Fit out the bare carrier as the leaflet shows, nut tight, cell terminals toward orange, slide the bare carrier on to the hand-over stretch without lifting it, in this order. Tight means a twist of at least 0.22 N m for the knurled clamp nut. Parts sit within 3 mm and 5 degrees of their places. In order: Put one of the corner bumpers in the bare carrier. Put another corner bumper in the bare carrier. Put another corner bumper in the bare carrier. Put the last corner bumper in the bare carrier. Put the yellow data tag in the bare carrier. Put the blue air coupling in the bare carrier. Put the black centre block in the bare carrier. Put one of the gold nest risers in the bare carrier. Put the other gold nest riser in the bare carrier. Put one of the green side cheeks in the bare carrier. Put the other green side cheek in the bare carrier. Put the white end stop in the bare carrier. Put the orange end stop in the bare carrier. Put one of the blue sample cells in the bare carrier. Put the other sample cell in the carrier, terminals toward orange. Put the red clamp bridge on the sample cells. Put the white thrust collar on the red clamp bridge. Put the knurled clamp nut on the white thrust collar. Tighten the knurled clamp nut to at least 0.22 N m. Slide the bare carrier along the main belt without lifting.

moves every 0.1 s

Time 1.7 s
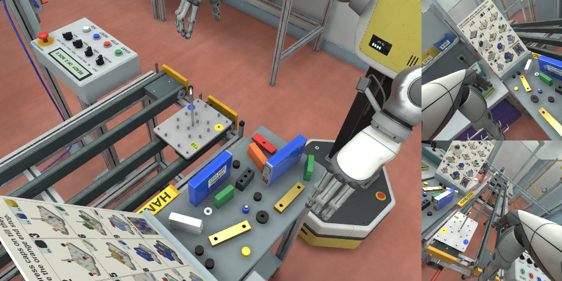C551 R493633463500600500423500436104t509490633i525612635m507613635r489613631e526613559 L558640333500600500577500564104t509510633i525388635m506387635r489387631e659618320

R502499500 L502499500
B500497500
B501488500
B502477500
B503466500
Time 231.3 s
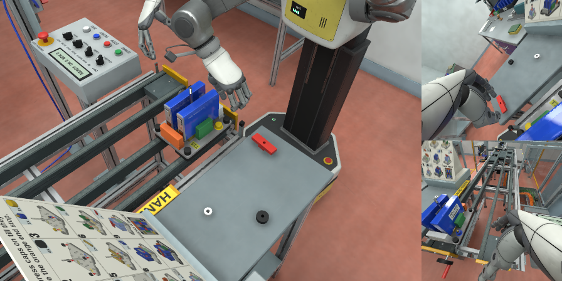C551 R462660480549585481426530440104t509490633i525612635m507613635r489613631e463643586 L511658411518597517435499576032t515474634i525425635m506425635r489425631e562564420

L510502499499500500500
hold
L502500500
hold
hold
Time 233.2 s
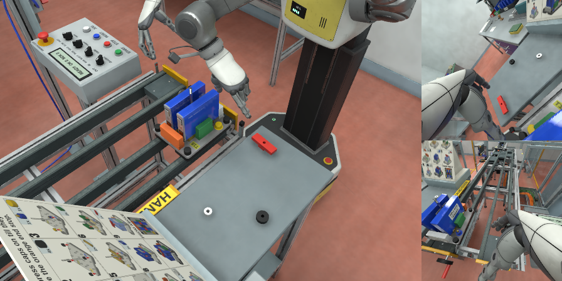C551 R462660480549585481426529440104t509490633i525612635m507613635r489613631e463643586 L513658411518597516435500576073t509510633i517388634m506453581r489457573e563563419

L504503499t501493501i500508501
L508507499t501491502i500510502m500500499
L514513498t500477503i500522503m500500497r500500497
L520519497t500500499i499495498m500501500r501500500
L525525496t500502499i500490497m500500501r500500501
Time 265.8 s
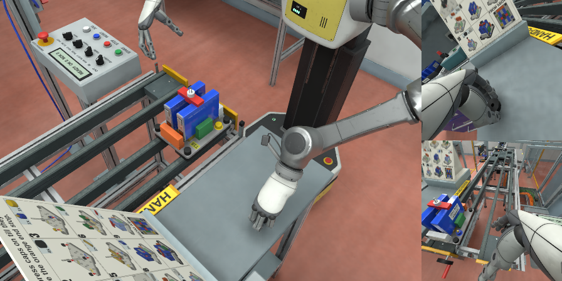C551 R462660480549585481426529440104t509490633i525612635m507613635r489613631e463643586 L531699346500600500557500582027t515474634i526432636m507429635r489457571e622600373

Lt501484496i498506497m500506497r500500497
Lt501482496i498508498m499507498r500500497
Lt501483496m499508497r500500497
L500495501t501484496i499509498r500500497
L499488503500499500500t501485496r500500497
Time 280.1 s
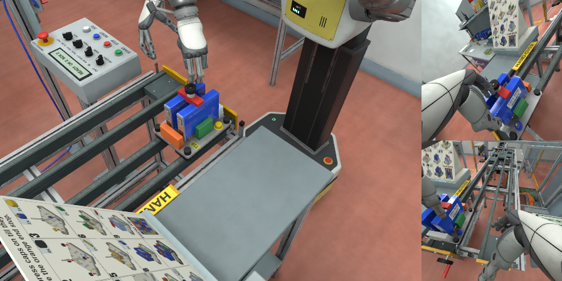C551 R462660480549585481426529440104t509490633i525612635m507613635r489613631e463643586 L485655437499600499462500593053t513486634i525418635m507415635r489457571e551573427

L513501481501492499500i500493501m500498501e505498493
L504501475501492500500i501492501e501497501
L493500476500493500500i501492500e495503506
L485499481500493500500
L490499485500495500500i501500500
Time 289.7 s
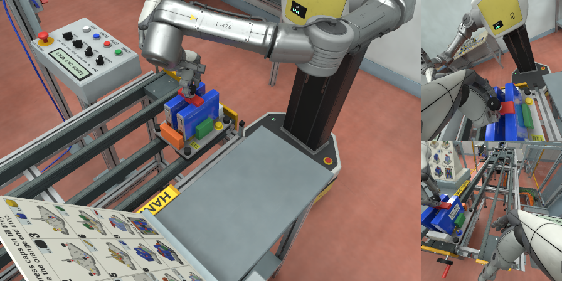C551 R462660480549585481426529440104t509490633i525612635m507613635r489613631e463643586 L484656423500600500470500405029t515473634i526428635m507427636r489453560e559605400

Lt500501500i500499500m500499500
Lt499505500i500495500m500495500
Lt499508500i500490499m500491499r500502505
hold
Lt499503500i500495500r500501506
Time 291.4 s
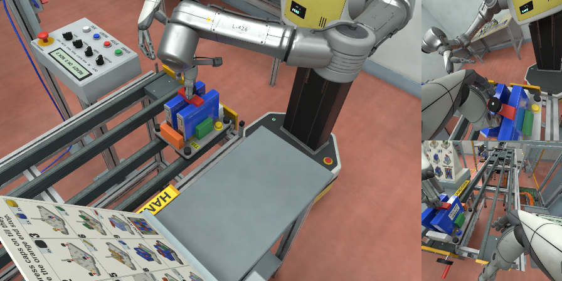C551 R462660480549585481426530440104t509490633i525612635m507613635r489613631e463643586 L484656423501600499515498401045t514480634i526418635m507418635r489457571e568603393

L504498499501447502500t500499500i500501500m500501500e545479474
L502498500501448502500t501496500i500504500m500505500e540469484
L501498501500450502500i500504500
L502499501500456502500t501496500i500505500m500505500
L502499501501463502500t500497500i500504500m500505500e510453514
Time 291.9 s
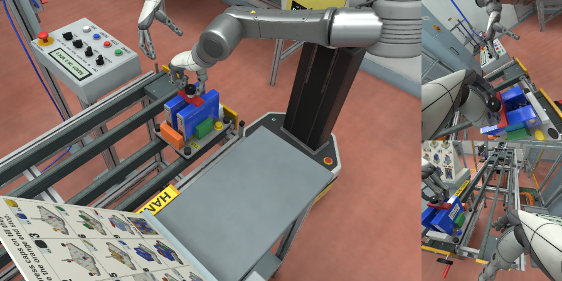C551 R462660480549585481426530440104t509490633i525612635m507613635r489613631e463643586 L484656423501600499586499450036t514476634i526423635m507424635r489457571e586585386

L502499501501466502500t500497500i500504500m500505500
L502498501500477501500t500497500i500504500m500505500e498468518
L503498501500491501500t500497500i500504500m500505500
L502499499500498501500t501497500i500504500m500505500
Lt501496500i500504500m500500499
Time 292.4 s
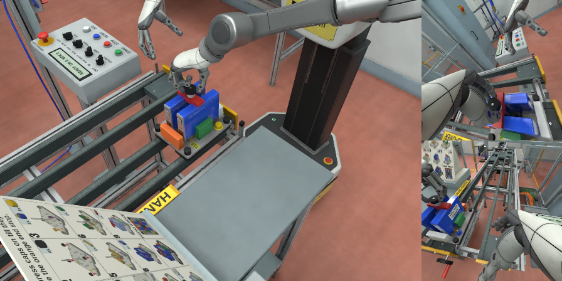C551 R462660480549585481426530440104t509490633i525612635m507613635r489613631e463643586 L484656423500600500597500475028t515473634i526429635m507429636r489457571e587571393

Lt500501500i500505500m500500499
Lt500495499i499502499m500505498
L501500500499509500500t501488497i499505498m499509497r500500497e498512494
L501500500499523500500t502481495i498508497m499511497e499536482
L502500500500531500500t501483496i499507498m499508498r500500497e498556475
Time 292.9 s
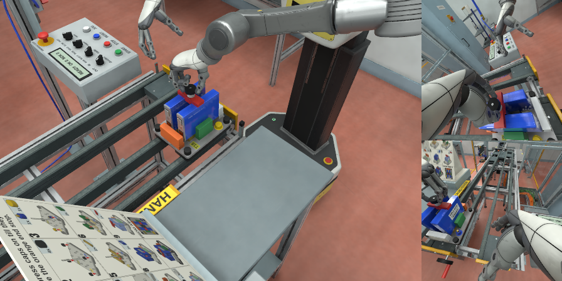C551 R462660480549585481426529440104t509490633i525612635m507613635r489613631e463643586 L484656423500600499589500455025t515472634i525431635m506430635r489457569e587577389

L502499499501538500500t501481495i499507498m500508497r500500497
L501499499501546499500t501480495i499508498m500509497r500500497
L502500502501550499500t501483495i499511497r500500497
L503499503501551500500t500484495r500499497
L503499502500551500500t500484495r500499497e453526525
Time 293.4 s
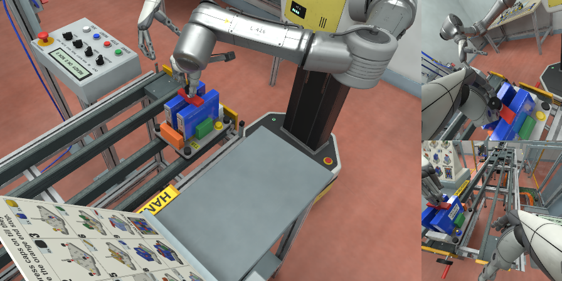C551 R462660480549585481426530440104t509490633i525612635m507613635r489613631e463643586 L483656423499600500525500403023t515470633i526428635m506432635r489456564e576602387

L503499502500550499500t500483495m501507497r500499497
L504499502500536499500t500483495i499513496
L505499501499516499500t500483495m501505498r500499498
L505499500499505499500t500482495
L505499500t500482495i498512497r500499499
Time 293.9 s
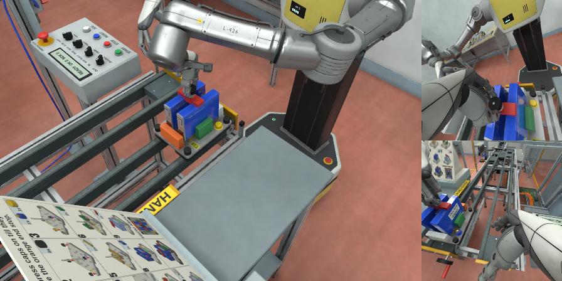C551 R462660480549585481426529440104t509490633i525612635m507613635r489613631e463642586 L483656423499600501484501401024t515471634i526428635m506433635r489455561e563607396

L505499500499501499500t500482495r500499499
L503499500500500500500t500482495
Lt500482495m501504498
Lt500482495
Lt499482495i499513496
Lt499482495
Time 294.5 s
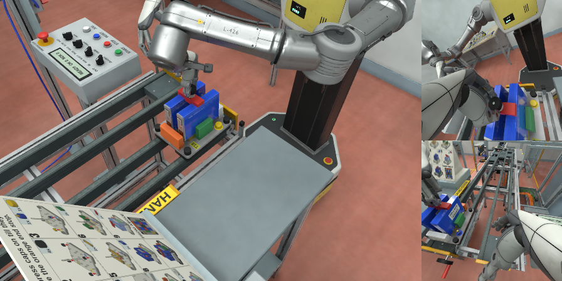C551 R462660480549585481426530440104t509490633i525612635m507613635r489613631e463642586 L483656423499600502485501401024t515471634i526428635m506433635r489454560e563607396

L502499500500500500500t499482495
Lt499482495
Lt499482495
Lt499482495
L502499500500500500500t499482495
Lt499482495m501504499
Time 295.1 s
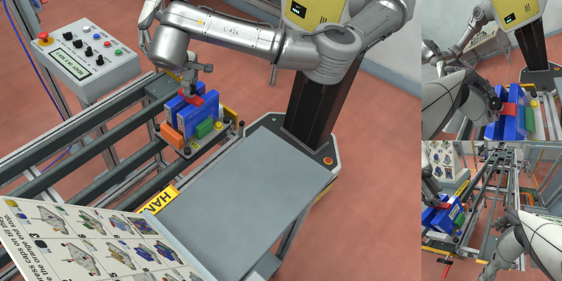C551 R462660480549585481426529440104t509490633i525612635m507613635r489613631e463642586 L483656423499600502486502401024t515471634i526428635m506433635r489454560e563607396

Lt499482495
Lt498482495
Lt499488497i498509498m500503499
L504499501499500500500t500496499i500503499m500501499
L505499501498500499500t500501500i500499500m500499500
hold
Li500499500m500499500
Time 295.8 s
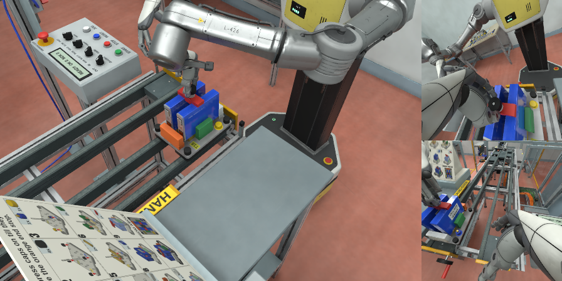C551 R462660480549585481426530440104t509490633i525612635m507613635r489613631e463642586 L483656423500600500487500401028t515473634i526427635m506432635r489454560e563607396

L504499500500500500500t500500499i500499500m500499500
Lt500502500i500496500m500496500
Lt499506500i500493500m501490500r500501504
Lt498509500i500492500m501486499r500501506
Lt499506500i500495500m501490500r500501506
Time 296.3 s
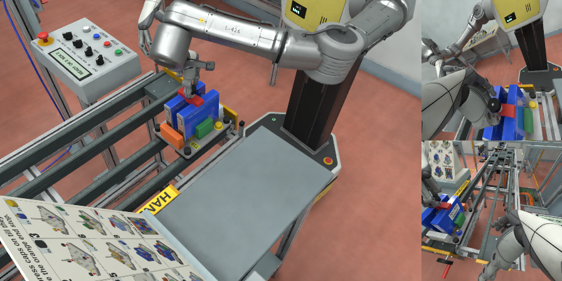C551 R462660480549585481426529440104t509490633i525612635m507613635r489613631e463642586 L484656423500600500487500401042t514479634i526420636m507421635r489455563e564607396

L501500500t500502500m500496500r500501506
L501498500m500501501r500501505
L502490500t500499500r500501504
L504482501500499501500m500501500
L508480505500494504500
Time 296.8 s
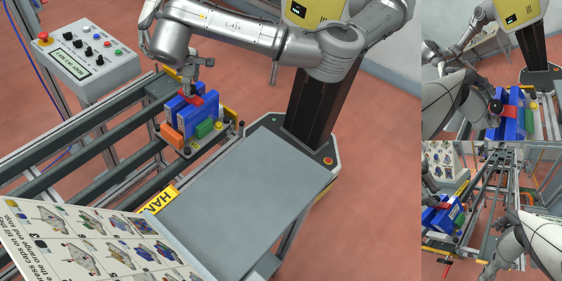C551 R462660480549585481426530440104t509490633i525612635m507613635r489613631e463642586 L484652423500600500487500401046t513481634i526418636m507418636r489456571e564605395

L512482509500489506500
L516485512500486508500e531489479
L518488515500485509500e536489479
L518490516500485509500e537490481
L517494516500484509500
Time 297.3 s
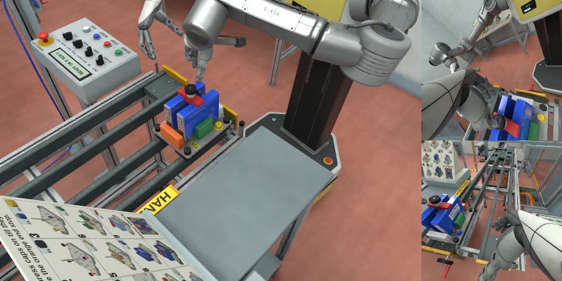C551 R462660480549585481426530440104t509490633i525612635m507613635r489613631e463643586 L491645430486599497512499401046t513481634i526418636m507418635r489456571e582599385

L517502517499484510500
L518511517498484510500
L518521516498484509500
L517530516498484509500
L517537517497485509500
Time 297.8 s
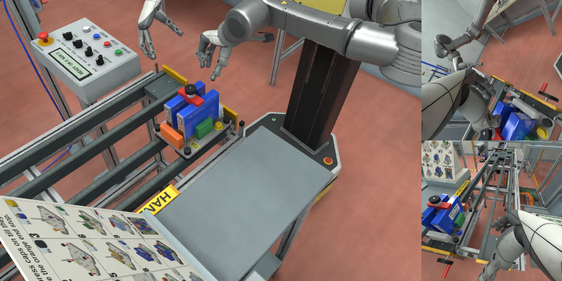C551 R462660480549585481426529440104t509490633i525612635m507613635r489613631e463643586 L498653438473595486542499409046t513481634i526418636m507418635r489456571e597595379

L518541518496485509500
L517545518496486508500
L514548516497488507500
L510546511498492505500
L506542506499496503500
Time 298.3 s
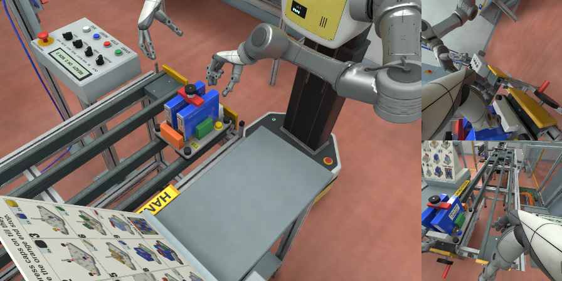C551 R462660480549585481426530440104t509490633i525612635m507613635r489613631e463643586 L505676445467590473562499421046t513481634i526418636m507418635r489456571e597619376

L503534503
L502526501
L502518501
L502511501
L501505500
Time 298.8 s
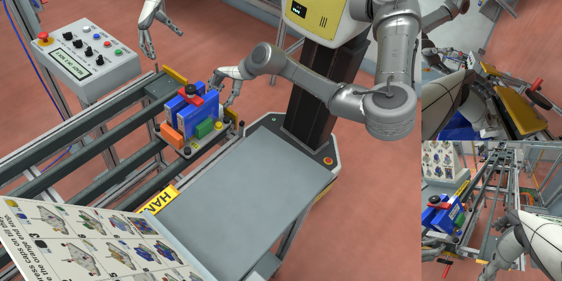C551 R462660480549585481426529440104t509490633i525612635m507613635r489613631e463642586 L506690445466590472563500422046t513481634i526418636m507418635r489456571e598632376

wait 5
L501499499
hold
L501499500
hold
hold
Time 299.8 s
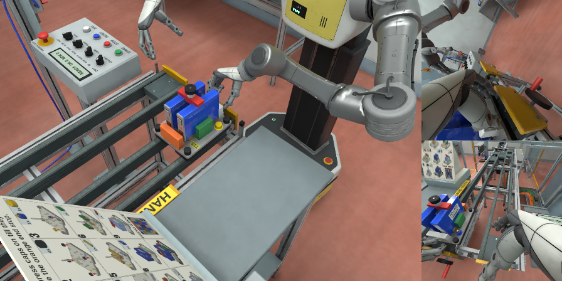C551 R462660480549585481426529440104t509490633i525612635m507613635r489613631e463643586 L505690445466590472563500422046t513481634i526418636m507418635r489456571e598632376

L499499497
L496499495
L495499494
L494499493
L491499489
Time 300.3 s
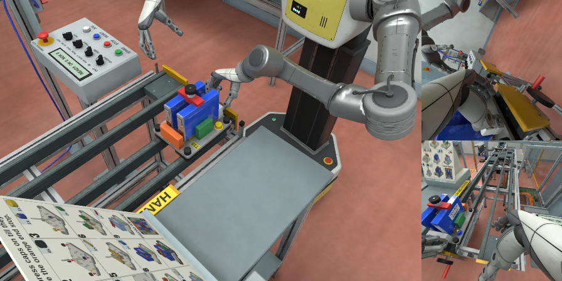C551 R462660480549585481426529440104t509490633i525612635m507613635r489613631e463643586 L504690443466590473563500422045t514480633i526418636m507418635r489456571e597631376

L486499484t500500501
L483499481t500501501
L480499478
L477499475t500502501e493486501
L473500472e491485502
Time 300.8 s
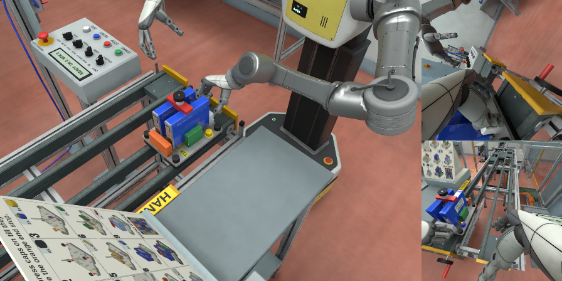C551 R462660480549585481426529440104t509490633i525612635m507613635r489613631e463643586 L495690435467590472563500423044t514479634i526418636m507418635r489456571e595627377

L472499471e489484503
L473499470t500502500e487485504
L473499471e486485505
L473499471e484484506
Re499501498 L474499471e483484507
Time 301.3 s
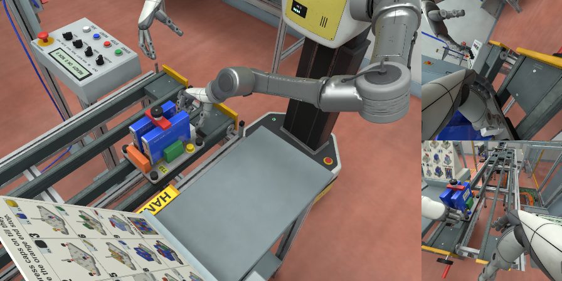C551 R462660480549585481426529440104t509490633i525612635m507613635r489613631e463643586 L481690421467590473563500423046t513480634i526418636m507418635r489456571e589619379

L474499471e481484509
L473499472e478485511
L473499471e478487512
L473499471e477493513
L474498472
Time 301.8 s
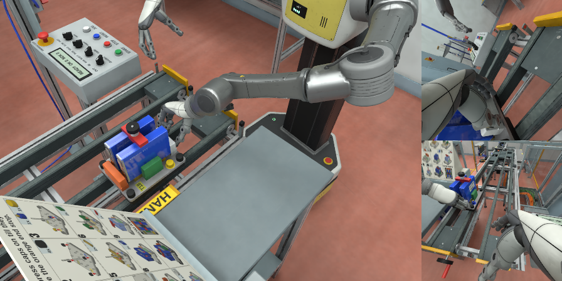C551 R462660480549585481426529440104t509490633i525612635m507613635r489613631e463642586 L467690406467590473563500423046t513481634i526418636m507418635r489456571e579612384

L474498472
L474498473
L476498475
L479498477
L483498481
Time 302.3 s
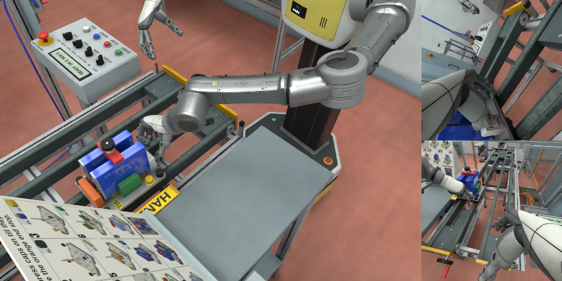C551 R462660480549585481426529440104t509490633i525612635m507613635r489613631e463642586 L454690393467590473563500423046t513481634i526418636m507418635r489456571e570620390

L486498485
L490498489
L493499491
Lt500499500
L499499498
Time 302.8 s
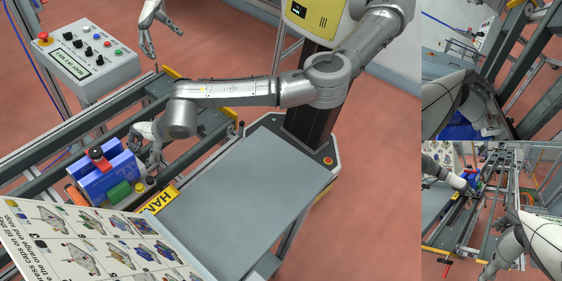C551 R462660480549585481426529440104t509490633i525612635m507613635r489613631e463642586 L449690388466590473563500423046t513481634i526418636m507418635r489456571e565624394

hold
hold
L504498503t499503500i500496500m500496500e501495500
L509496508500500500500t499508500i500493500m500493500e505491495
L514491513t498511500i500490500m500490500
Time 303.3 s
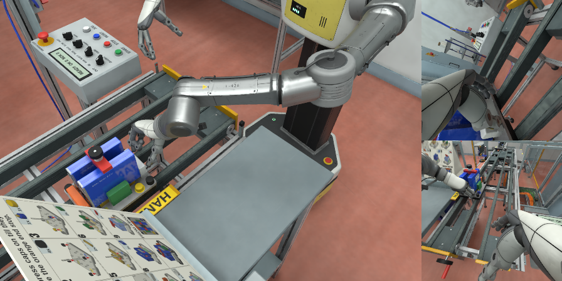C551 R462660480549585481426530440104t509490633i525612635m507613635r489613631e463642586 L451689390467590472564500423055t513485634i526413636m507413635r489456571e566621393

L518483516t498511500i500489500m500489500
L519474517t498510500i500489500m500489500
L518468517t498510500i500489500m500489500
L516466516t499508500i500492500m500492500e512472495
L515465515
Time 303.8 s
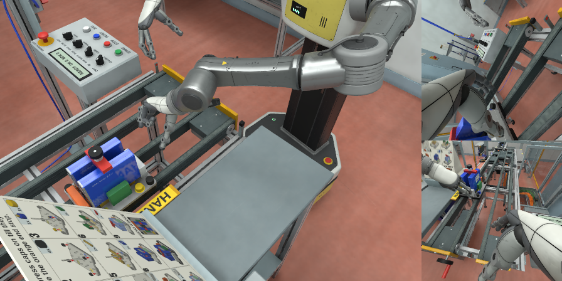C551 R462660480549585481426529440104t509490633i525612635m507613635r489613631e463642586 L459674399466590472563500423087t510501634i526397636m507397635r489456571e575607387

L514467513
L512470511
L510476508
L508482507
L506487505e502493501
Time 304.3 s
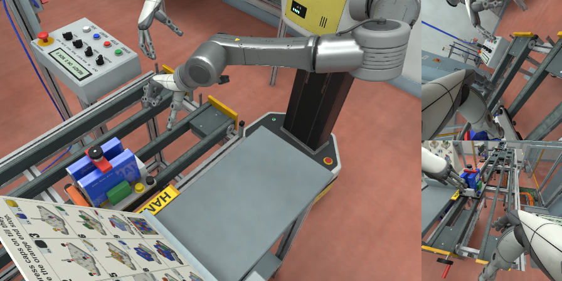C551 R462660480549585481426530440104t509490633i525612635m507613635r489613631e463642586 L464661404466590472563500423089t510502634i526397636m507397635r489456571e581597385

L504491503e500494502
L503494502
hold
hold
hold
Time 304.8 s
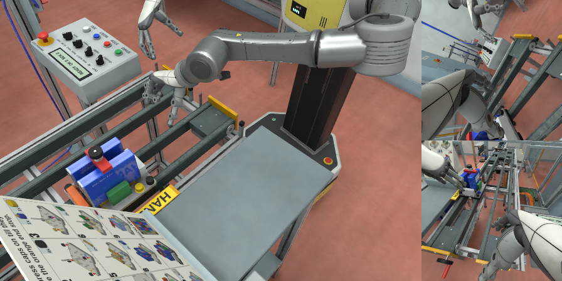C551 R462660480549585481426529440104t509490633i525612635m507613635r489613631e463642586 L465659404466590472563500423089t510502634i526397636m507397635r489456571e581595386

hold
hold
hold
hold
hold
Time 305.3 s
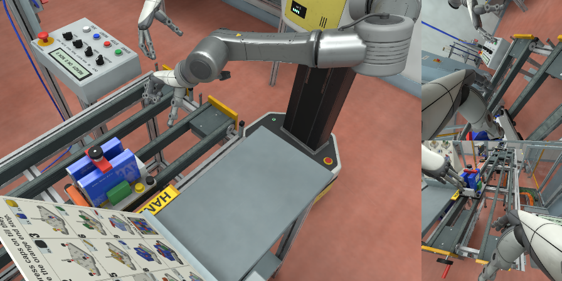C551 R462660480549585481426529440104t509490633i525612635m507613635r489613631e463642586 L465659404467590472563500423089t510502634i526397636m507397635r489456571e581595386

done
